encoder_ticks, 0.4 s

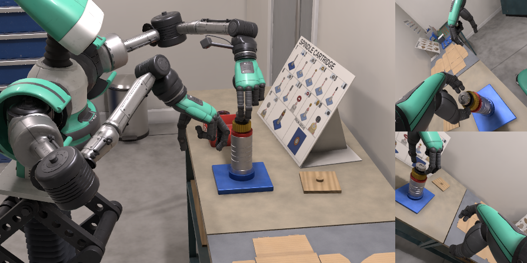R joints 94 62 -60 132 -105 90 -124, 430 -148 219, 0 0 -100, 98 19 0, 67, tips 15 6 125, 24 87 126, 6 87 126, -10 40 66, -21 39 60. L joints 111 46 -89 93 118 -69 -33, 513 88 205, 0 1 -100, -20 98 1, 42, tips 16 -18 124, 24 -75 125, 7 -75 126, -10 -40 63, -21 -39 59. Torso joints 232. Camera 600 -1528 875, -12 91 -41, 99 12 -2
3113,2749,1363,3549,849,3077,633,67,15,6,125,24,87,126,6,87,126,-10,40,66,-21,39,60,3307,2573,1040,3106,3395,1267,1673,42,16,-18,124,24,-75,125,7,-75,126,-10,-40,63,-21,-39,59,232

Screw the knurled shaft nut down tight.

3115,2748,1364,3547,850,3079,632,67,15,6,125,24,88,126,6,87,126,-10,40,65,-21,39,60,3461,2611,900,3309,3063,1356,2428,42,16,-18,124,24,-76,125,7,-75,126,-10,-40,66,-21,-39,59,231
